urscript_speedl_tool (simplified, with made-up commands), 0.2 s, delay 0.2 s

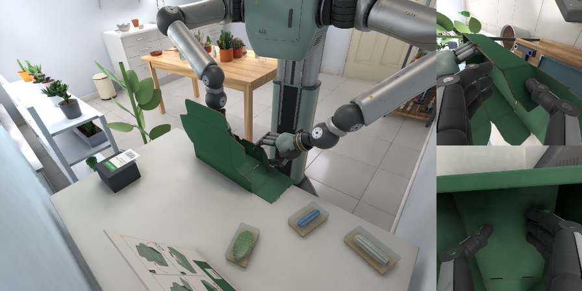R -36 565 744, 0 100 0, 72 0 70, 50, tips 0 -34 145, 23 33 146, 0 34 147, -23 34 147. L 125 521 657, -62 61 50, 48 80 -36, 50, tips 0 35 145, 23 -33 147, 0 -33 147, -23 -33 147. Base. Camera 1386, -5 58 81, 100 9 0

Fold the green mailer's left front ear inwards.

right: speedl(in_tool([0.000, 0.000, 0.000, 0.00, 0.00, 0.00]), a=5)
right: rq_move(155)
right: set_thumb([0.000, 0.000, 0.000])
right: set_index([0.000, 0.000, 0.000])
right: set_middle([0.000, 0.000, 0.000])
right: set_ring([0.000, 0.000, 0.000])
left: speedl(in_tool([0.003, -0.094, 0.100, 0.02, 0.20, 0.08]), a=5)
left: rq_move(155)
left: set_thumb([0.000, 0.000, 0.000])
left: set_index([0.000, 0.000, 0.000])
left: set_middle([0.000, 0.000, 0.000])
left: set_ring([0.000, 0.000, 0.000])
set_base([0.000, 0.000, 0.00])
